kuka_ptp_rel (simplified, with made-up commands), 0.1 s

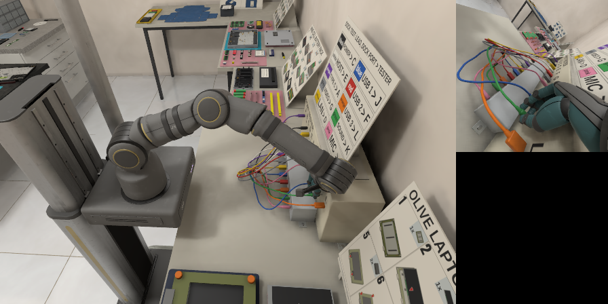R joints -7 58 -34 64 66 84 -129, 568 -2 137, 8 0 -100, -3 100 0, 4, tips 15 31 105, 26 46 106, 8 48 105. Torso joints 586. Base. Camera 388 -532 776, -9 74 -67, 100 8 -5

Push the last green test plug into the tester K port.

PTP_REL {A1 0.28, A2 0.42, A3 0.12, A4 -0.90, A5 -0.05, A6 0.33, A7 0.01}
GRIP(0.0)
